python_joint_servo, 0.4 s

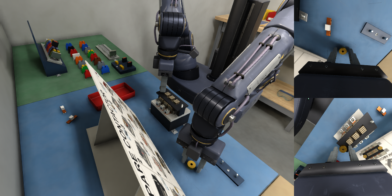R joints -30 31 7 96 -22 67 97, 409 -6 120, 0 0 -100, 76 65 0, 34. L joints -7 38 -11 86 -16 56 16, 528 239 22, 0 0 -100, -16 99 0, 37. Torso joints 462. Camera 834 342 479, -55 -56 -61, -74 67 5
right.servo_j([-0.522, 0.545, 0.129, 1.669, -0.380, 1.176, 1.698])
right.gripper.move(0.034)
left.servo_j([-0.116, 0.672, -0.195, 1.505, -0.278, 0.977, 0.282])
left.gripper.move(0.037)
torso.move(0.462)

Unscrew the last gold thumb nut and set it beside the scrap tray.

right.servo_j([-0.638, 0.542, -0.030, 1.665, -0.296, 1.160, 2.464])
right.gripper.move(0.020)
left.servo_j([-0.116, 0.670, -0.195, 1.505, -0.277, 0.979, 0.282])
torso.move(0.461)
